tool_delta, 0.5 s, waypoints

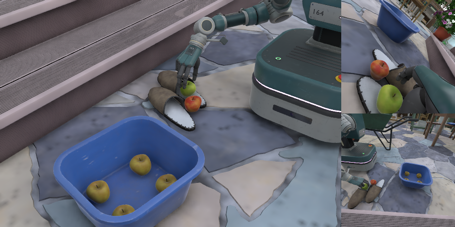R 70 797 1279, -8 99 -13, -55 -15 -82, 76, tips 15 2 125, 24 92 126, 6 92 125, -10 40 66, -21 39 60. Camera 872, 0 60 80, 100 0 0

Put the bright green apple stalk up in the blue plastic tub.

R500496527501500500501t500500500i500500500m500500500r500500501l500500501
